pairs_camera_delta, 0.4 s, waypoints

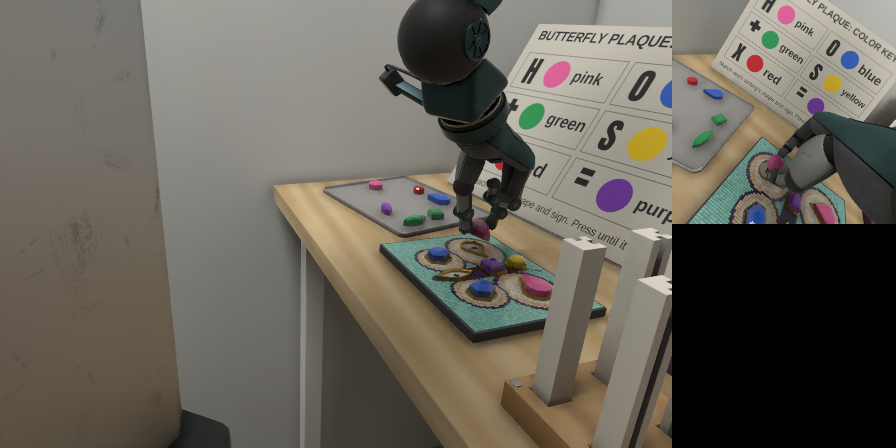R 167 -4 599, -10 85 52, 92 -12 38, 10, tips 15 29 124, 15 65 125, 7 44 66. Base. Camera 262, 3 -93 -37

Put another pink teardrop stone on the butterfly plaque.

position x=+0 y=+7 z=+3 rotation rx=+0.0 ry=-0.1 rz=-0.1 grip=-10 thumb thumb_x=+0 thumb_y=+5 thumb_z=-1 index index_x=+0 index_y=-4 index_z=-1 middle middle_x=+0 middle_y=+0 middle_z=+1 | base forward=+0 left=+0 turn_left=+0.0
